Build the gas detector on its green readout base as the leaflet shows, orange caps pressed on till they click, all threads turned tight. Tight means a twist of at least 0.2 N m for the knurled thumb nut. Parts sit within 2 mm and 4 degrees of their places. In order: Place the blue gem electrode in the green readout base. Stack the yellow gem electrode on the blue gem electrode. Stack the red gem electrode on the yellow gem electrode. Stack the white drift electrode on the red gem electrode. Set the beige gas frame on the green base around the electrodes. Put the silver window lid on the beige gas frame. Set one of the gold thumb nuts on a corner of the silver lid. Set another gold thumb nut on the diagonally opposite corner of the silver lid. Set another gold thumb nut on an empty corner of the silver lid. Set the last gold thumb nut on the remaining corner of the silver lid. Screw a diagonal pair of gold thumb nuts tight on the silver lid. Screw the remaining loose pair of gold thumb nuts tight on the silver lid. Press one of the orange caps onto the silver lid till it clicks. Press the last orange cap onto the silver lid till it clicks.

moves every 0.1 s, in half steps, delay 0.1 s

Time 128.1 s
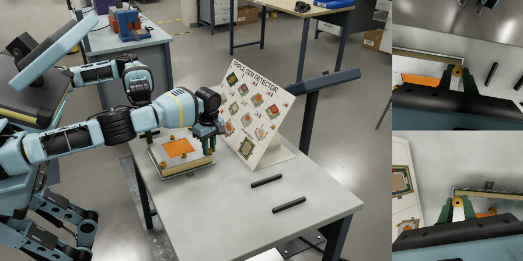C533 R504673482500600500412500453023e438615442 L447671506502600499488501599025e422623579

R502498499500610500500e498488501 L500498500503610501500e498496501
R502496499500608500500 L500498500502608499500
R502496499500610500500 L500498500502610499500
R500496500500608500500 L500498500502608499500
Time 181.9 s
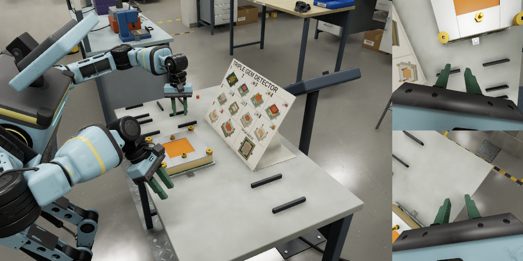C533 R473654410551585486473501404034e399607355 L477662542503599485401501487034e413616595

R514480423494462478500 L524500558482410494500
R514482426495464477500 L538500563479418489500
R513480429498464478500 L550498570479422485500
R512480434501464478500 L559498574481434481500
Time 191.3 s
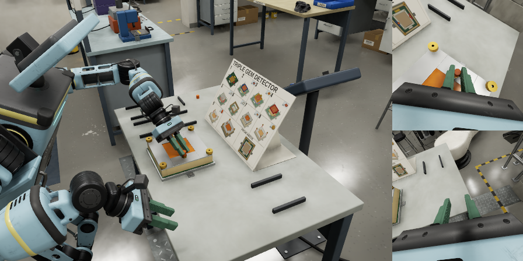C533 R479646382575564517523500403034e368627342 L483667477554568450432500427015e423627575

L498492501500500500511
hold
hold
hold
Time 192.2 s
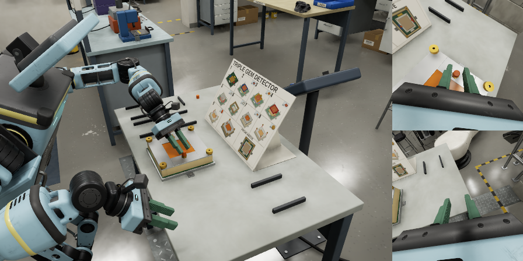C533 R479645382575564517523500403034e368627342 L483663477554568450432501427026e423624575

L500482500
L500494500
hold
hold
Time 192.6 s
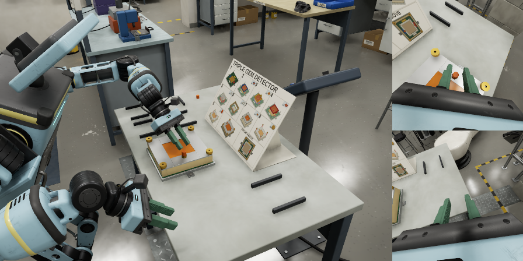C533 R479645382575564517523500403034e368627342 L483660477554568450432500427026e423623575

L501490509500498500508
L505480523500494500500
L508484551499484498500e488486533
L508496579499476498500e480492552
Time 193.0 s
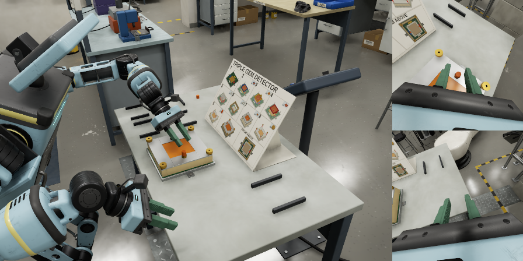C533 R479645382575564518523500403034e368627342 L484657481556568452434501425034e422622577

L511500599499472498500e475500560
L514502608499468498500e470504565
L514500608498468497500e468502559
L513500609499468498500e465502559
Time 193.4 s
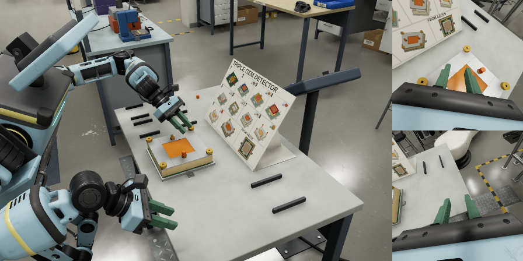C533 R479645382575564518523500403034e368626342 L487657506568566467456500410034e415621593

L512500612499468498500e463504558
L513500609499468498500e465506550
L513500609501468497500e462502549
L511500610501468497500e463504543
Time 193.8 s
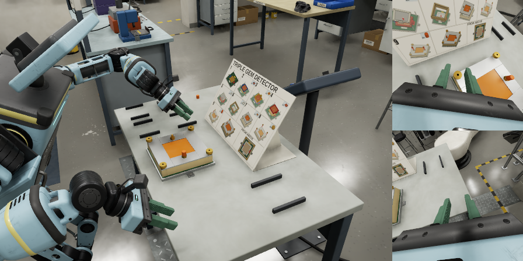C533 R479645382575564518523500403034e368626342 L489656531575564484479500402034e406622605

L511500610501468497500e462504542
L512500612499468498500e464502536
L511500610501468497500e466500532
L509500611501468497500e467500530
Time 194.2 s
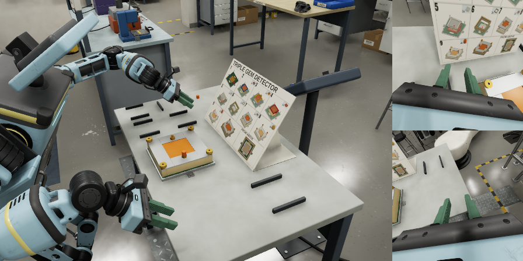C533 R479645382575564518523500403034e368626342 L491656556578563502503500400034e398623613

L510500613501468497500
L509498611501468497500
L508502610501468497500
L509498611501466497500e481500514
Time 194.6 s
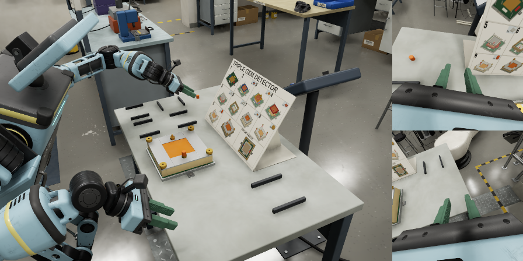C533 R479645382575564518523500403034e368626342 L493656581576561521528499404034e392624618

L508500612502466496500e482498513
L508500612502468496500e486502511
L506510609502468499500e490504506
L506522599502470499500e497508502
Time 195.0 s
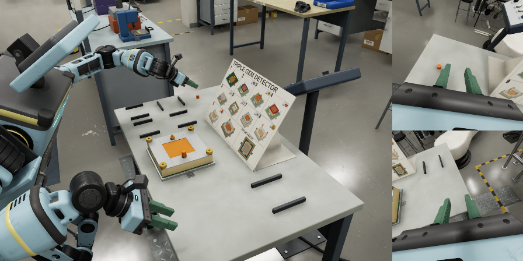C533 R479645382575564517523500403034e368627342 L494657606569560540551499414034e388624620

L506552576501478497500e502520499
L502580546502488499500e503532498
L501564521502494499500e501524497
L498550504e501520497
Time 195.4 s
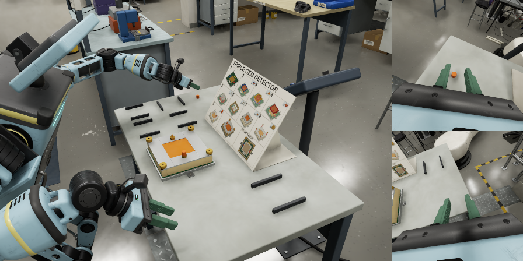C533 R479645382575564517523500403034e368626342 L495671618565559549560500420034e388629620

L501522497e503506498
L501508497
hold
hold
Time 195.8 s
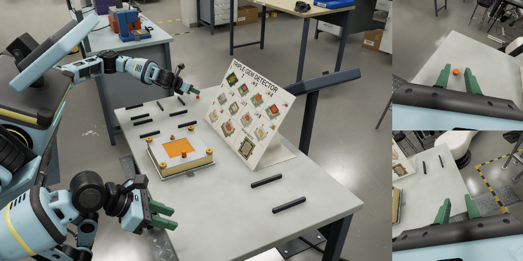C533 R479645382575564517523500403034e368627342 L495673617565558549560500420034e389630620

L508514505
L513528511
L513534511
L509532506
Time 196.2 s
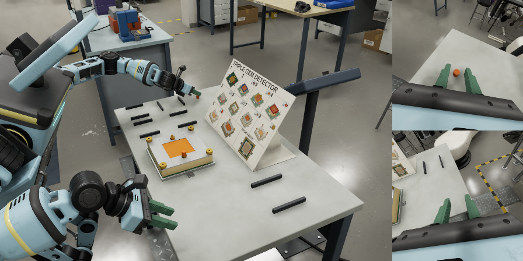C533 R479645382575564517523500403034e368627342 L497678619565559549561500420034e390632619

L503522501
L500506500
hold
L500500500499500498466
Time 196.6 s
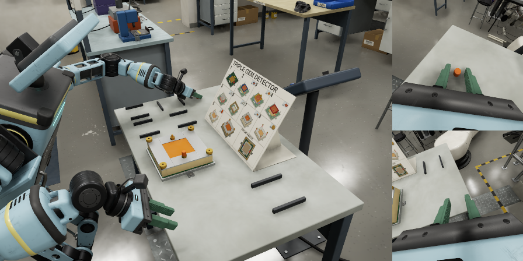C533 R479645382575564517523500403034e368627342 L497681619565559549560500420034e391634618

L500500500
hold
hold
L500498500
L500490500
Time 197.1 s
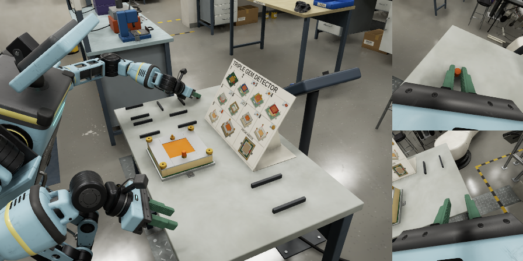C533 R479645382575564517523500403034e368627342 L497681619565558549560499420015e391634618

L497480499
L491472494
L487468489
L487470489
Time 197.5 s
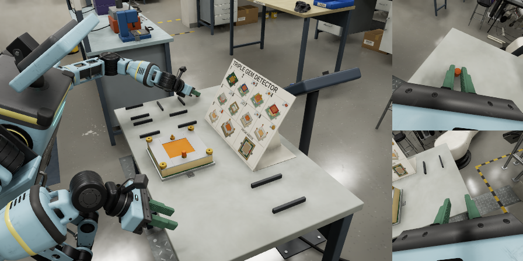C533 R479645382575564517523500403034e368627342 L496676618565558548560499420015e389632620

L489480493
L495490496
L499498498
hold
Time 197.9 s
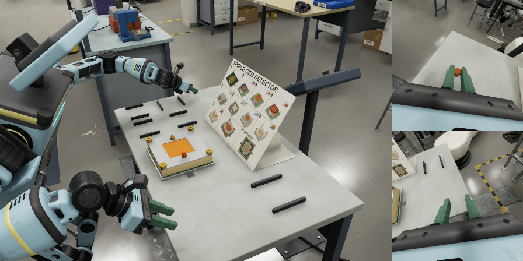C533 R479645382575564517523500403034e368627342 L494672617565558549560499420015e388631620

hold
L499484498
L498468489500502500500
L491466459500508500500e497482502
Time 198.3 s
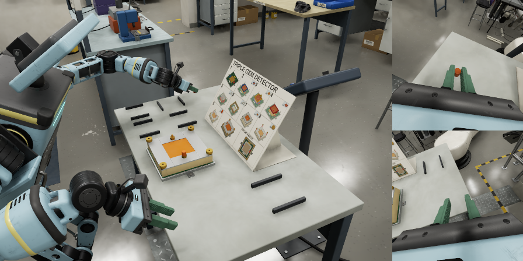C533 R479645382575564517523500403034e368627342 L494669616565558548560499420015e388630621

L483476426501514502500e502484499
L481486406501518502500e505492497
L478496399500520500500e510500494
L478496394500520500500e514498492
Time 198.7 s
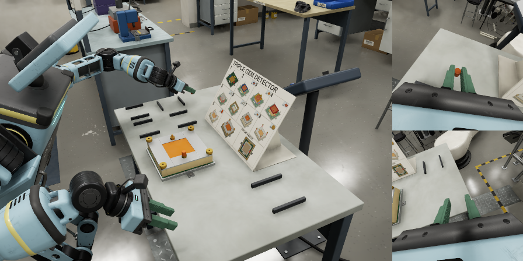C533 R479646382575564517523500403034e368626342 L490665597571558540549500413015e389628620

L478496394500520500500e521498485
L479494396500518500500e525500483
L478496394500520500500e529500478
L478498394500520500500e533500473
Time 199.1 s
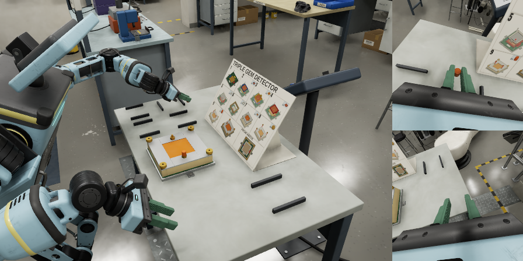C533 R479646382575564517523500403034e368626342 L485665573576558529536500407015e394627616

L477496392500520500500e534498472
L476498395498520501500
L476494395500520500500
L476496395500520500500
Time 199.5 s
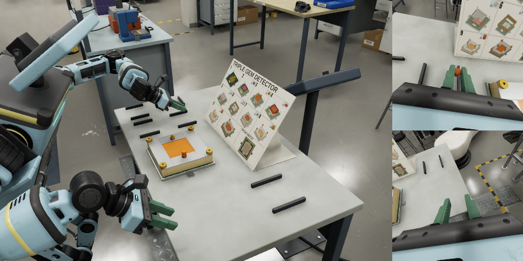C533 R479645382575564517523500403034e368627342 L480664550580558517521500402015e402628609

L476496395500520500500e540498454
L476496395500520500500e542492449
L476496395500520500500e541496444
L477498397500518500500e541500440
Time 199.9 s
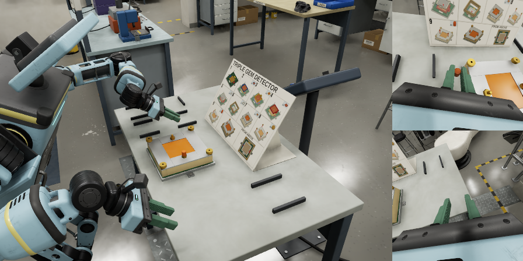C533 R479646382575564517523500403034e368626342 L475663526581558505506500400015e412627598

L479496405500516500500e536500443
L483496426500514500500e526500454
L487498452498510501500e515500470
L494500478
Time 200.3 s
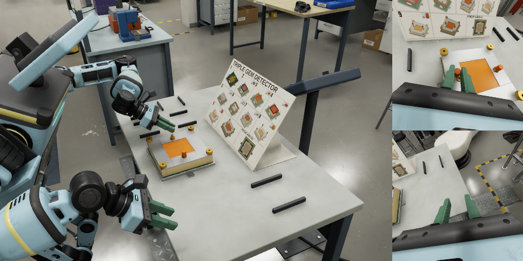C533 R479645382575564517523500403034e368626342 L471662509581558497496500400015e418627588

L499500494500502500500
hold
hold
L500502500499500498500
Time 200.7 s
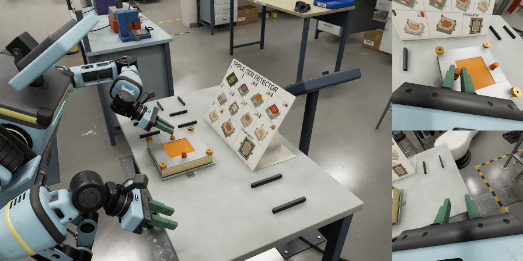C533 R479645382575564517523500403034e368626342 L471662509581558496495500400015e418627587

L501506502
L501512502
L500516500
L500518500
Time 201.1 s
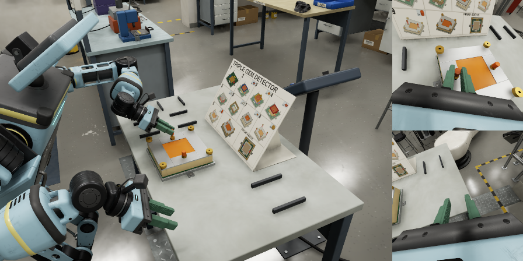C533 R479645382575564517523500403034e368626342 L471664509582557496495500400015e418629587

L500518500502500499500
L500510500
L500502500500500500500
hold
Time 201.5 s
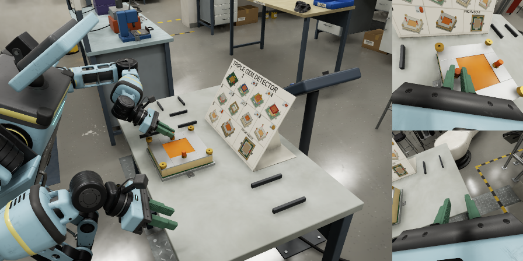C533 R479645382575564517523500403034e368626342 L471667509582557496495500400015e418630587

L500502500
hold
L500508500
L500516500
L498522501
L498528501
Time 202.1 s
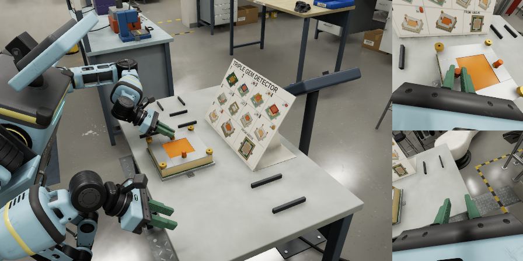C533 R478645382575564517523500403034e368626342 L471667509583555496495500400015e418631587

L498528501
hold
hold
L498520501
L498512501
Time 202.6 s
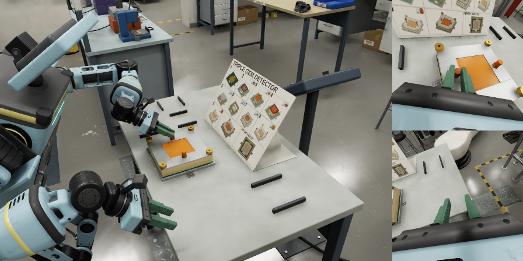C533 R478645382575564517523500403034e368626342 L471667509584554496495500400015e418632587

L498502501
L498496501
L498494501
hold
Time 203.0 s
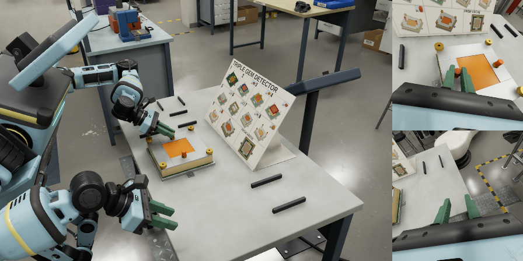C533 R479646382575564517523500403034e368626342 L471667509582557496495500400015e418631587

hold
L498494501500500500511
Le502488499
hold
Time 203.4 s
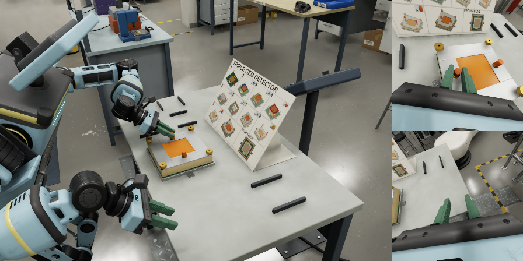C533 R479645382575564517523500403034e368626342 L471666509582557496495500400026e418630588

hold
L502492499
L502482499
L500472500
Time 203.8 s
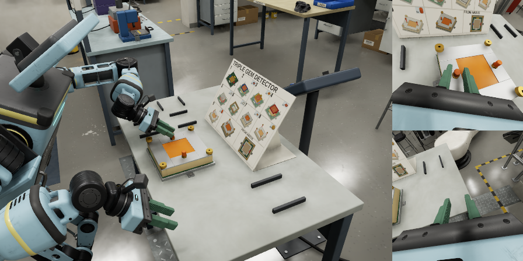C533 R479645382575564517523500403034e368627342 L471664509582557496495500400026e418629587

L500470500
L500478500
hold
L500498500
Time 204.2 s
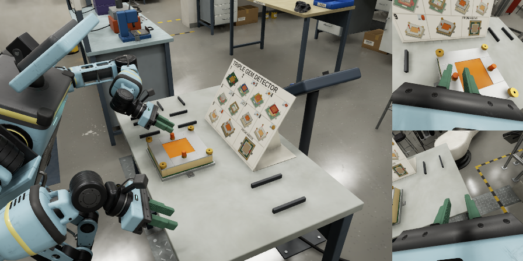C533 R479645382575564517523500403034e368627342 L471660509582557496495500400026e418626588

hold
hold
R500500500500500500536 L493492507500500500540
L485480514500500500540
L472462524500500500539
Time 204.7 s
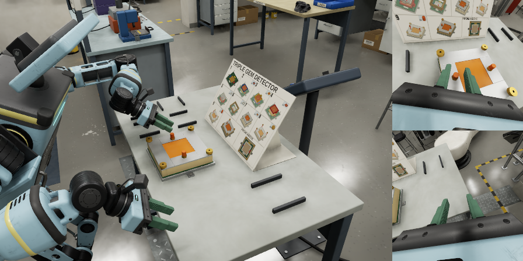C533 R479645382575564517523500403057e368627342 L469658510582557496495500400046e417625589

L460450531
L456444536e477464535
L460446534e477462531
L469460526e481474523
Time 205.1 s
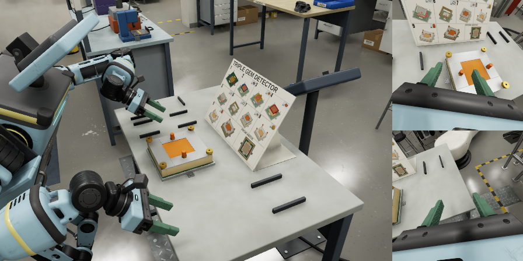C533 R479645382575564518523500403070e368626342 L460646517582557495494500400070e412618597

L481476514e488482512
L491488508e494492506
hold
hold
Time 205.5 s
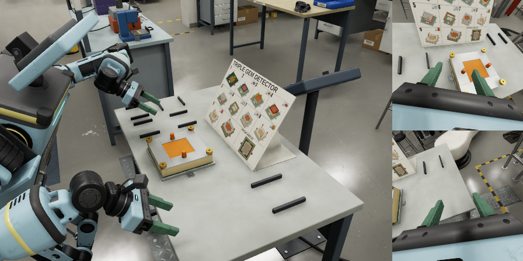C533 R479646382575564517523500403070e368626342 L457642519582557495494500400070e411616599

hold
hold
hold
hold
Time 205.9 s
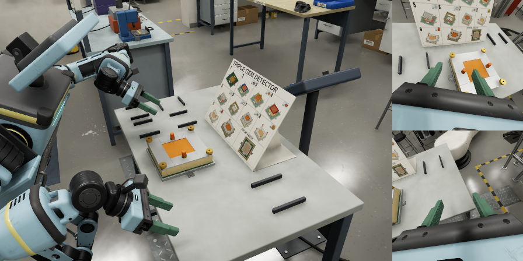C533 R479645382575564517523500403070e368626342 L457642519582557496494500400070e411616599

hold
hold
hold
hold
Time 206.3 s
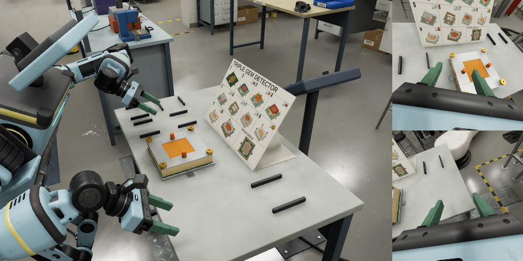C533 R479645382575564517523500403070e368626342 L457642519582557496495500400070e411616599

done
